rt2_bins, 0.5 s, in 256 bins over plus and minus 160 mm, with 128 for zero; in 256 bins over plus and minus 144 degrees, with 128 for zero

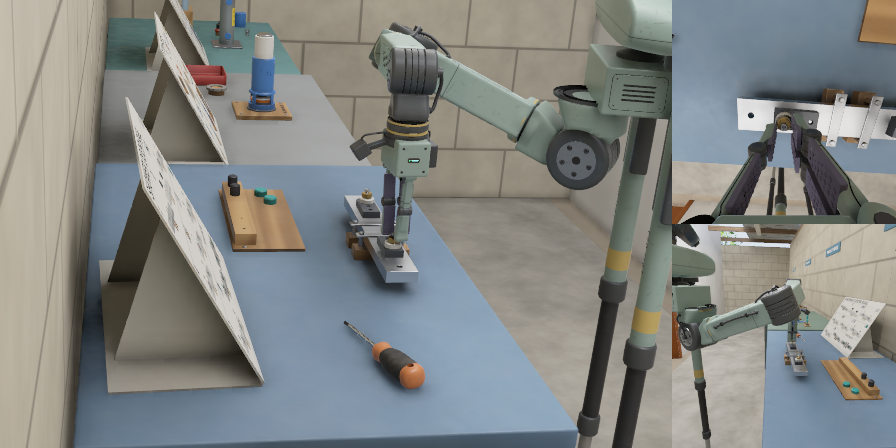R 541 269 84, 0 0 -100, 31 -95 0, 18. Base. Camera 572 1896 681, 4 -94 -35, -100 -6 7

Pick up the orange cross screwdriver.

0 126 123 143 129 125 128 217 128 128 128
